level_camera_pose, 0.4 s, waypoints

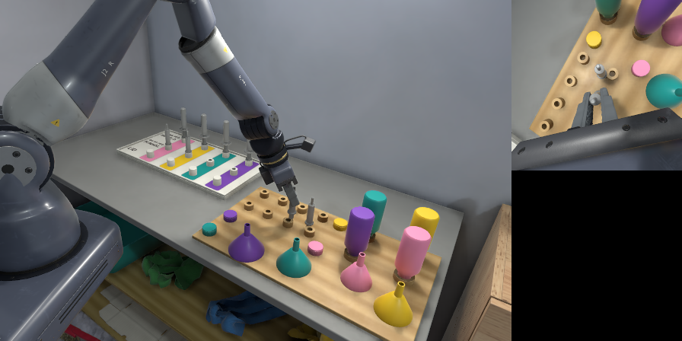R 113 471 738, 42 90 8, 18 0 -98, 15. Base. Camera 1326, 2 47 88, 100 -4 0
R528618434542590508518500402015 B500500500

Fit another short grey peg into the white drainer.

R507614462539590518541500409000
